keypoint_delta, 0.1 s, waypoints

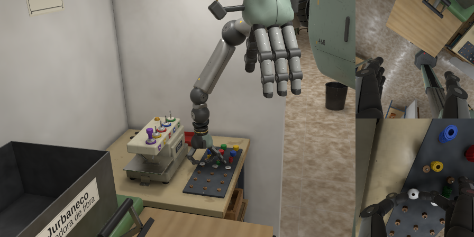R 55 790 1413, 0 100 0, 99 0 17, 18, tips 0 -21 129, 23 92 138, 0 14 130, -23 92 137. L 139 179 624, 0 100 0, -16 0 99, 126, tips 0 76 145, 23 -74 147, 0 -74 147, -23 -74 147. Base. Camera 803, -3 37 93, 100 7 0

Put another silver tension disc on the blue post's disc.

R500477500513500502486500497t500504499i500492505m500495498r500492505 L500500500500500500500500500 B500500500
